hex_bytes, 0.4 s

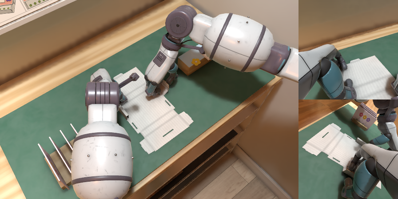R 32 762 537, 12 99 9, -79 15 -59, 15, tips 24 33 133, 26 83 135, 9 54 93. L -137 771 529, 25 94 24, 63 3 -78, 20, tips 26 -30 131, 25 -87 134, 9 -54 91. Base. Camera 1579, -2 84 54, 100 2 0

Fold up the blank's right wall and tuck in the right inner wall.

80780880B7A58077FCDEE800800800800800800800800800800800800800800800D07800800800800800800800800800800800800
